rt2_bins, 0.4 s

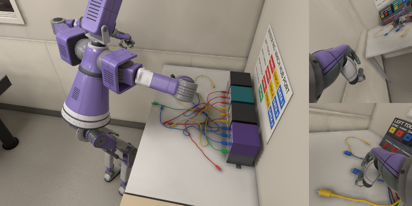R 454 -305 21, 14 29 -95, 91 -41 0, 14, tips 17 26 107, 17 68 108, 7 43 74, -10 40 66. L 429 188 188, 14 -12 -98, -77 60 -19, 7, tips 17 -31 106, 18 -63 108, 6 -43 74, -10 -40 66. Base. Camera -531 -922 1041, 53 49 -69, 66 -75 -3

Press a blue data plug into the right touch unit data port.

0 129 131 112 128 128 128 217 128 128 128 128 128 128 128 128 128 128 128 128 128 128 128 128 128 128 236 128 128 128 128 128 128 128 128 128 128 128 128 128 128 128
